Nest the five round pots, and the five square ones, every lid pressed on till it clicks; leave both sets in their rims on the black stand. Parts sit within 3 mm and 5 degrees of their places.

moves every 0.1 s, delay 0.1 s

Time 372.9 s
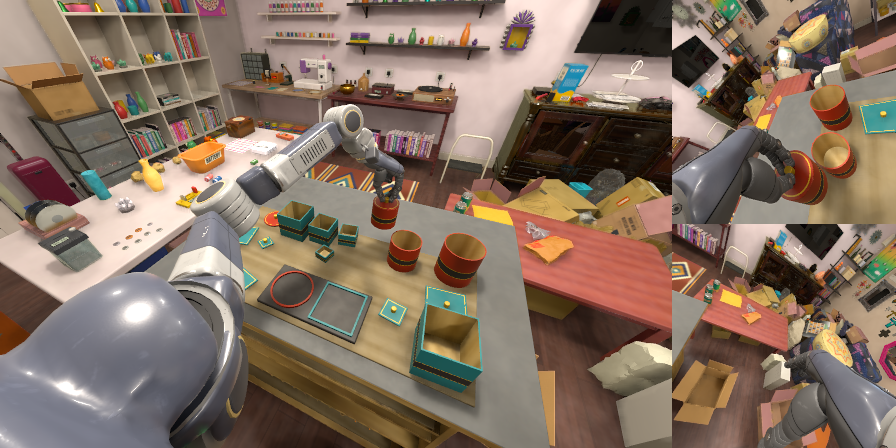C540 R657551278500600500576500565096t515488623i521606624m504606625r487607622l472604602e624557210 L536592388504600499404504472004t515463624i525443626m506447625r490457556l478458551e448567342 E536540

L532493471e515495503
L527499475e512496502
L519504481e509501501
L510508490e505505500
L502511497e502505500
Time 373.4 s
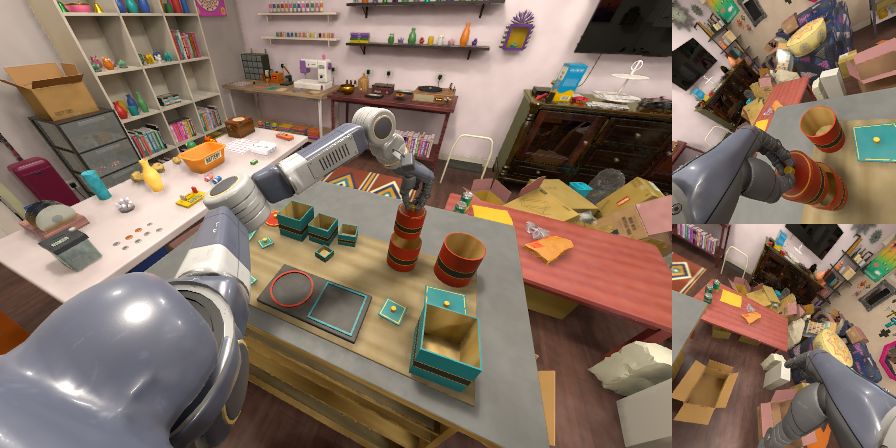C540 R657550278499600500576501565096t515488623i521606624m504606625r487607622l472604602e623556210 L548592378504600499404504472004t515463624i524443626m506446625r490457556l478458551e453566343 E536540

L498510500
L498506500
L499503499
hold
L499500499
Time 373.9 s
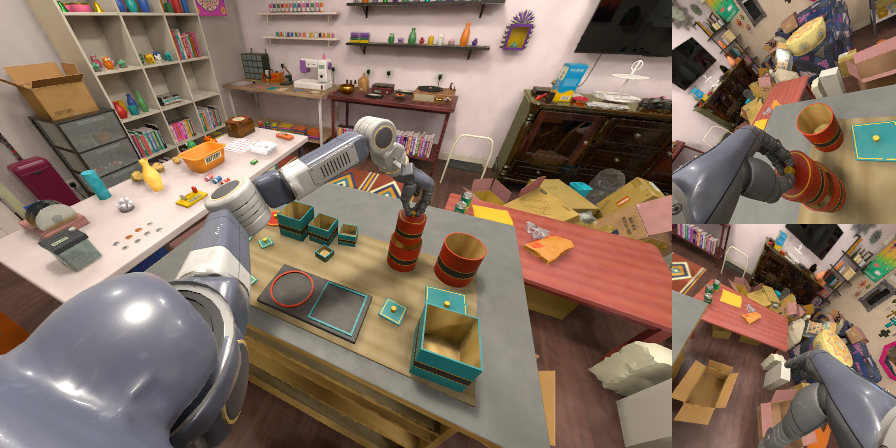C540 R657550278499600500576500565096t515488623i521606624m504606625r487607622l472604602e623556210 L548596378504600499404504472004t515463624i524443626m506447625r490457556l478458551e453568343 E536540

hold
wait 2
L499502499
L499505499
L499508499
L499512500
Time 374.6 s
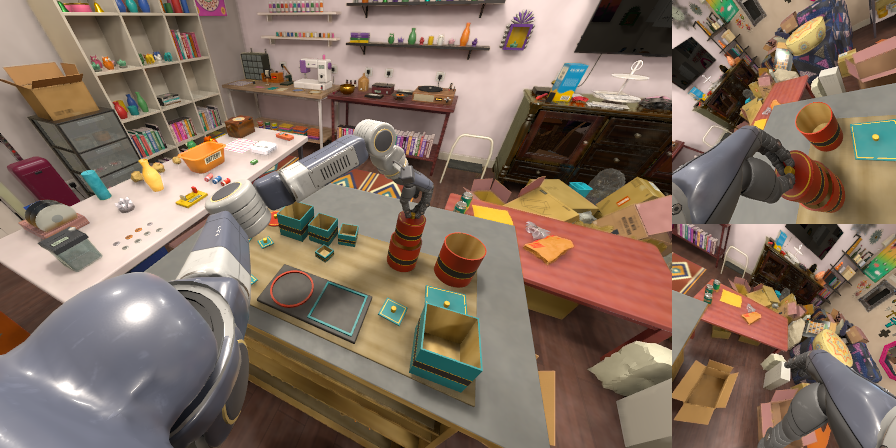C540 R657550278499600500576501565096t515488623i521606624m504606625r487607622l472604602e623556210 L548598378504600499404504472004t515463624i524443626m506447625r490457556l478458551e452570342 E536540

L499519500
L499525499
L499528499
L499528499e498513497
L499527499
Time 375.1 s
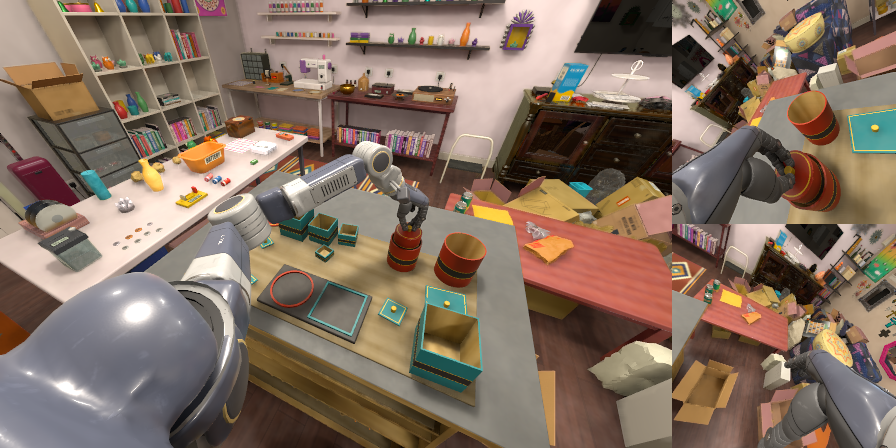C540 R657550278499600500576501565096t515488623i521606624m504606625r487607622l472604602e623556210 L548613378504600499404504472004t515463624i524443626m506447625r490457556l478458551e451577341 E536540

L499525499
L498519499
L498511499
L499506500
L499504500
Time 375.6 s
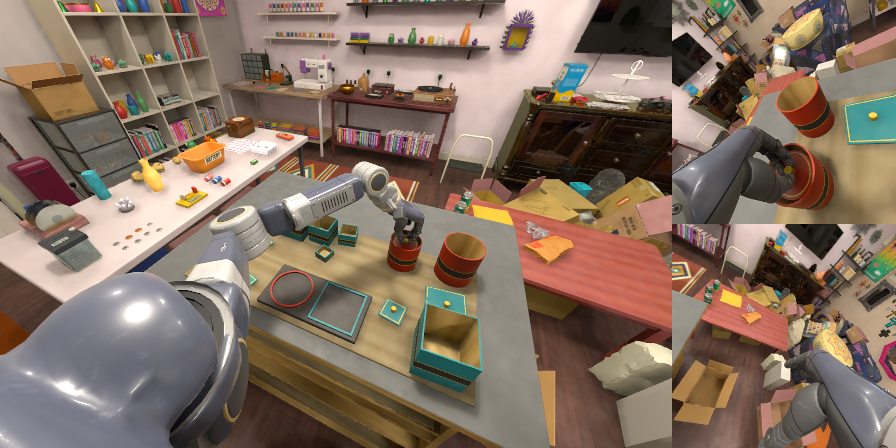C540 R657551278499600500576500565096t515488623i521606624m504606625r487607622l472604602e623556210 L548621378504600499404504472004t515463624i524443626m506447625r490457556l478458551e451582340 E536540

hold
L499501499
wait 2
L499500499t501495499i499505499m499500500
Lt500501500i500501500m500501500
L499499499t500502500i500499500m500498500
L499498499t500503500i500497500m501497500
L499495499t500504500i500496500m500495500
L499490499i500496500m500496500
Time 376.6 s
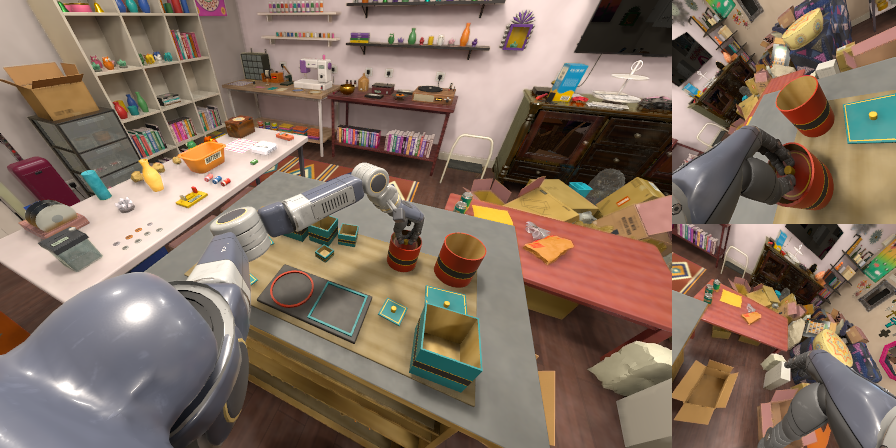C540 R657551278499600500576501565096t515488623i521606624m504606625r487607622l472604602e623556210 L548621378504600499404504472009t515466624i524441626m506444625r490457556l478458551e451582340 E536540

L499484499t500501500m500495500r500501501l500501501
L499482499i499499499r500502504l500502504
L500488499r500501504l500501503e501491502
Lr500501507l501501505
L499499500l501501504
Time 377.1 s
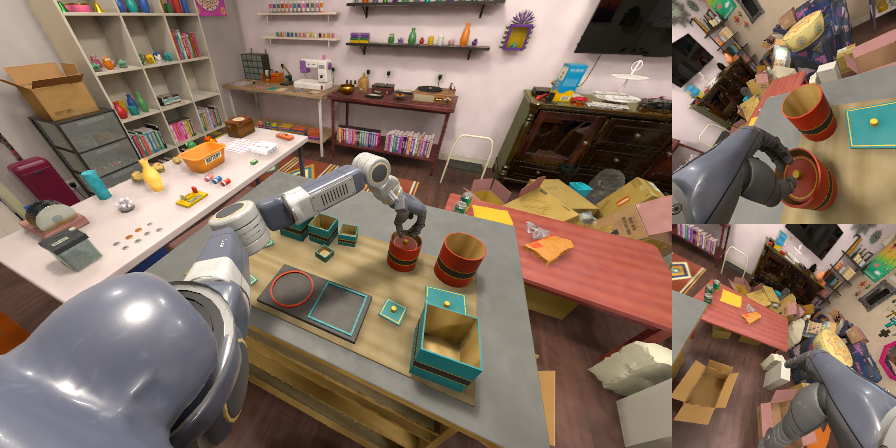C540 R657551278499600500576500565096t515488623i521606624m504606625r487607622l472604602e623556210 L548614378504600499404504472015t515468624i524438625m507439625r490459560l478460554e451578341 E536540

Li500501500r500501505l501501504
L498498500t500505500i500496500m500495500r500500502
L495493501501499500500t500511500i500490500m500489500r500500502l500500502
L489487503501498500500r500500501l500500501
L476483510500495500500
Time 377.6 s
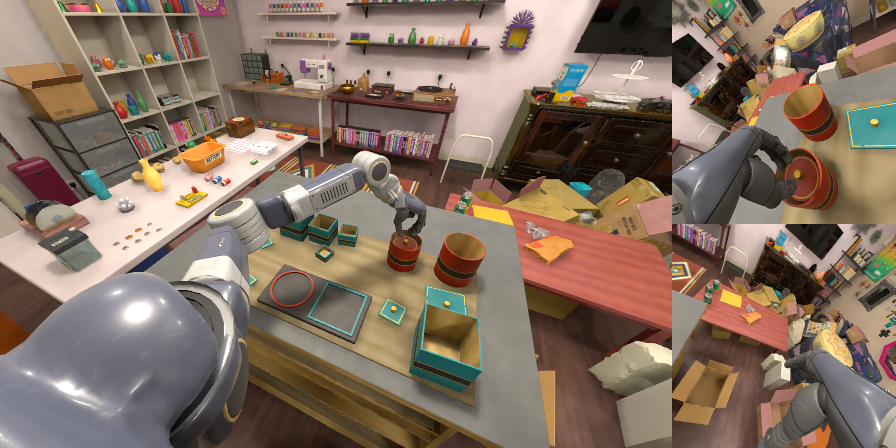C540 R657551278499600500576501565096t515488623i521606624m504606625r487607622l472604602e623556210 L547612378504600500404504472028t515474624i524432625m507432625r490460566l479461559e449577341 E536540

L463482516499492500500
L455485521500490500500e473495494
L452489522500490500500e472493493
L450493522500490501500
L450495522499490501500
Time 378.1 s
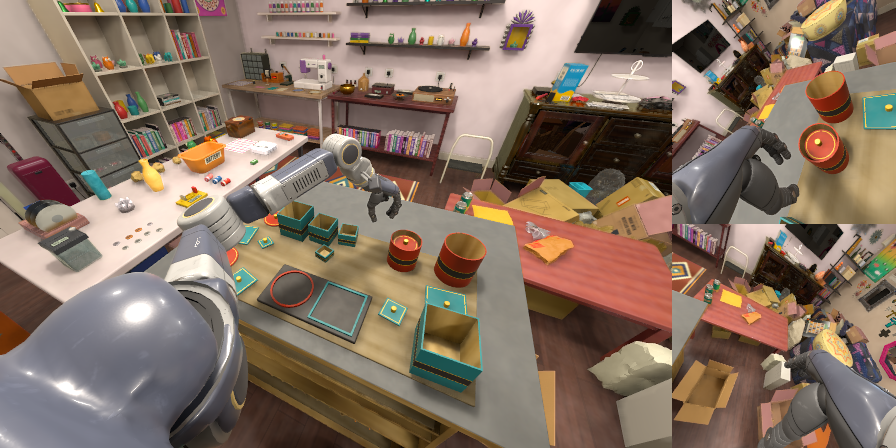C540 R657550278499600500576500565096t515488623i521606624m504606625r487607622l472604602e624556210 L523605390504600500411503455036t515479624i524428625m507428625r490460566l479461560e435574337 E536540

L451497523500489501500
L451498523500489501500e480499490
L451499522500490500500e482498491
L450500522500490501500e483496491
L450502522500489501500e486498492
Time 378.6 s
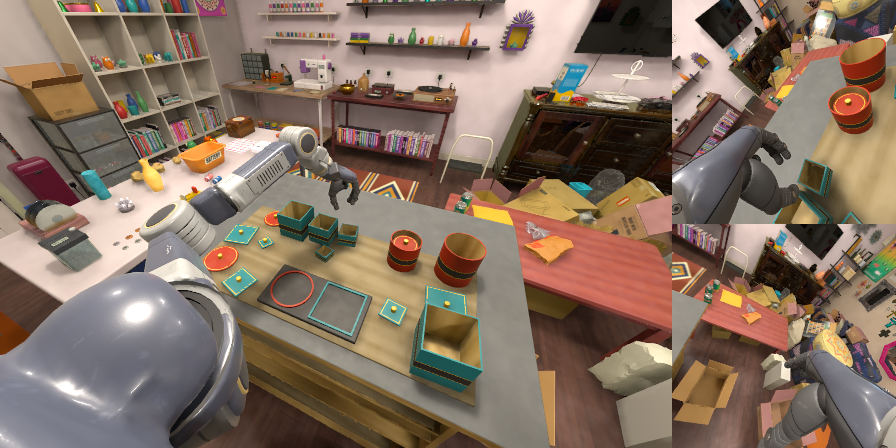C540 R657550278499600500576500565096t515488623i521606624m504606625r487607622l472604602e624556210 L499604401503600500420503440036t515479624i524428625m507428625r490460566l479461560e424574331 E536540

L451503523500489501500e489501492
L451505523500490501500e492500494
L451507522500490501500e493499495
L451509522500490501500e496500497
L452511521500490501500e498501498
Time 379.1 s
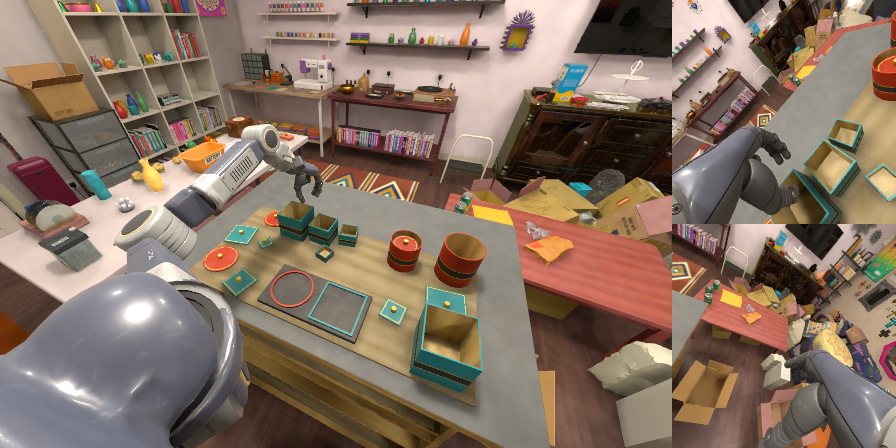C540 R657551278499600500576500565096t515488623i521606624m504606625r487607622l472604602e624557210 L472607414501600500434501425036t515479624i524428625m507428625r490460566l479461560e419574328 E536540

L453514521500489501500e500500500
L455517521501490501500
L458523519501491501500
L464530516500492501500
L476534510500495500500
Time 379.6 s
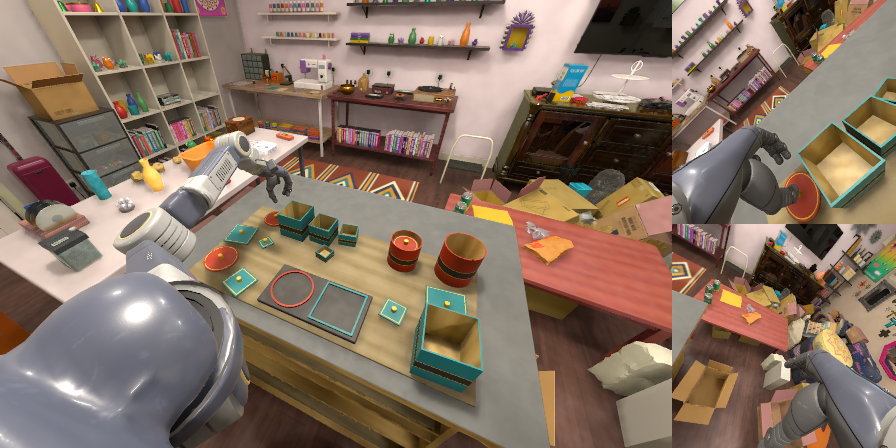C540 R657550278500600500576500565096t515488623i521606624m504606625r487607622l472604602e624557210 L448618425500600500449500414036t515479624i524428625m507428625r490460566l479461560e421577329 E536540

L489533504501497500500
L496525500
L499514499
L500506499
L501502499
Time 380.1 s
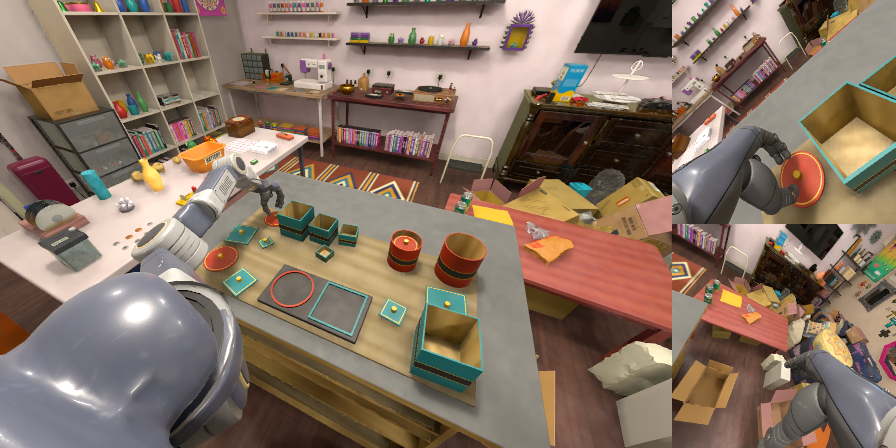C540 R657550278500600500576500565096t515488623i521606624m504606625r487607622l472604602e624556210 L443631428500600500452501412036t515479624i524428625m507428625r490460566l479461560e423582329 E536540

hold
hold
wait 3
L500498498
L501498498
hold
